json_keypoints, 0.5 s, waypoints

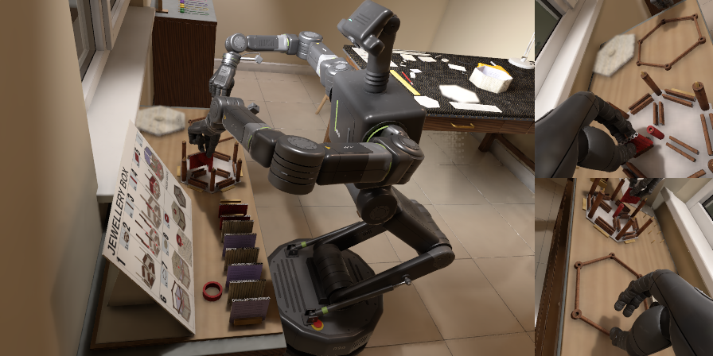R 425 -399 84, 0 0 -100, 50 87 0, 21, tips 15 29 124, 24 65 125, 6 65 125, -10 41 66, -21 39 60. L 506 -43 108, 0 0 -100, -47 88 0, 2, tips 15 -38 125, 24 -55 126, 7 -55 125, -10 -41 58, -21 -41 53. Base. Camera 585 922 775, -22 -76 -61, -98 17 14
{"right": {"points": [425.1, -398.5, 204.2, 414.7, -416.2, 84.2, 435.2, -380.8, 84.2], "thumb": [14.8, 29.0, 124.1], "index": [23.7, 65.2, 125.4], "middle": [6.5, 64.6, 125.3], "ring": [-9.9, 40.5, 66.0], "little": [-21.1, 39.0, 59.6]}, "left": {"points": [505.6, -43.1, 227.6, 500.4, -32.8, 107.6, 510.9, -52.4, 107.6], "thumb": [15.1, -37.5, 124.7], "index": [24.2, -54.5, 126.3], "middle": [6.6, -55.1, 125.4], "ring": [-10.2, -41.3, 58.1], "little": [-21.5, -40.6, 52.8]}, "base": [0.0, 0.0, 0.000]}

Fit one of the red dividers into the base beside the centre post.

{"right": {"points": [425.1, -398.2, 204.5, 414.7, -416.1, 84.5, 435.3, -380.5, 84.5], "thumb": [14.8, 28.5, 123.8], "index": [23.5, 65.1, 125.3], "ring": [-10.0, 41.0, 65.5], "little": [-20.8, 39.1, 59.6]}, "left": {"points": [508.8, -47.9, 208.4, 504.6, -39.4, 88.3, 514.7, -56.7, 88.4], "thumb": [16.0, -45.5, 122.0], "index": [23.0, -50.2, 124.4], "middle": [6.2, -50.9, 123.5], "ring": [-10.0, -41.2, 58.1], "little": [-21.0, -40.5, 52.6]}, "base": [0.0, 0.1, 0.000]}
